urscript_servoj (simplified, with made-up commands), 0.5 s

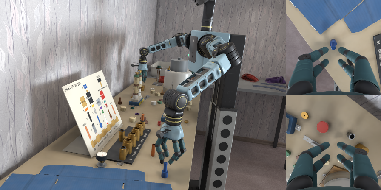R joints 84 91 -104 98 -93 69 -97, 377 -504 917, 0 0 -100, 24 -97 0, 18, tips 19 -17 131, 19 17 131, -19 17 131, -19 -17 131. L joints 51 91 -85 65 -73 59 -72, 305 672 875, 1 0 -100, 75 -66 0, 23, tips 19 20 131, 19 -20 131, -19 -20 131, -19 20 131. Torso joints 767. Base. Camera 467 1597 1348, -5 -97 -25, -100 3 7
right: servoj([1.4588, 1.5946, -1.8234, 1.7090, -1.6238, 1.2079, -1.6910])
right: rq_move(215)
right: set_thumb([0.019, -0.017, 0.131])
right: set_index([0.019, 0.017, 0.131])
right: set_middle([-0.019, 0.017, 0.131])
right: set_ring([-0.019, -0.017, 0.131])
left: servoj([0.8870, 1.5905, -1.4905, 1.1300, -1.2705, 1.0317, -1.2580])
left: rq_move(202)
left: set_thumb([0.019, 0.020, 0.131])
left: set_index([0.019, -0.020, 0.131])
left: set_middle([-0.019, -0.020, 0.131])
left: set_ring([-0.019, 0.020, 0.131])
set_torso([0.767])
set_base([0.000, 0.000, 0.0000])

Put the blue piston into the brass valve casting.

right: servoj([1.4585, 1.5941, -1.8236, 1.7080, -1.6231, 1.2077, -1.6919])
right: rq_move(214)
left: servoj([0.8541, 1.5393, -1.5061, 1.0806, -1.2452, 0.9890, -1.1674])
left: rq_move(201)
set_base([0.000, 0.000, 0.0002])
